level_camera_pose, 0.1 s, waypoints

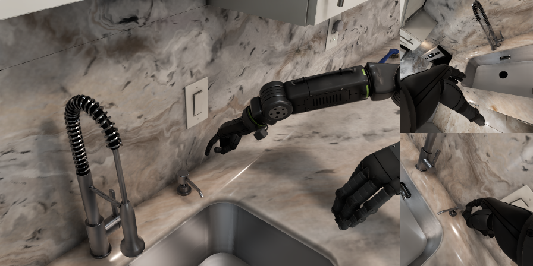R 55 608 853, -6 100 2, -92 -6 39, 0, tips 28 66 80, 24 92 102, 4 34 54, -8 31 49, -18 32 45. L 215 364 387, 0 100 0, 100 0 3, 81, tips 13 10 103, 18 -89 104, 3 -90 105, -11 -90 102, -24 -88 86. Camera 760, -1 53 85, 100 3 0
R514652463494600502408494539000t500500500i500500500m500500500r500500500l500500500 L554591347500600500600500503081t500500500i500500500m500500500r500500500l500500500

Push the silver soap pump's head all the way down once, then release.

R501661468492600504412491547000t500501500m500500501r500500501l500500501
